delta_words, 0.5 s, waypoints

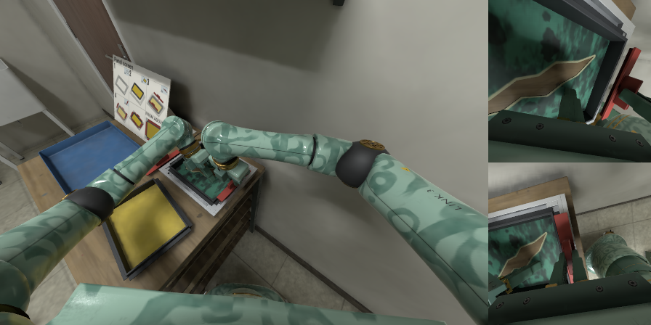R -33 455 298, 10 99 12, 79 0 -62, 11. L -121 508 338, 43 84 -33, 66 -54 -52, 0. Base. Camera 523, 0 77 63, 100 0 0

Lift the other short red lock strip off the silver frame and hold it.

R up 40 away 5 tipaway 0 close 11 L up 25 tipleft 1 open 1 B500500500
